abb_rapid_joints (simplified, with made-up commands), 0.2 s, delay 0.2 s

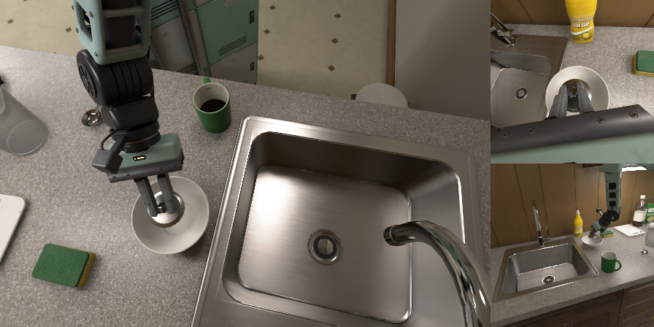R joints 6 56 -28 118 153 38 38, 727 -383 290, 61 -26 -75, -39 -92 0, 19. Torso joints 895. Camera 897 -307 753, -32 18 -93, 55 84 -3
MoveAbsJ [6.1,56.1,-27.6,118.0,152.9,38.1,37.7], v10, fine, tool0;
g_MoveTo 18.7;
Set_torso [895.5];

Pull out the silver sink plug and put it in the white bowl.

MoveAbsJ [6.0,60.8,-27.2,116.0,155.6,40.3,37.0], v150, fine, tool0;
g_MoveTo 0.4;
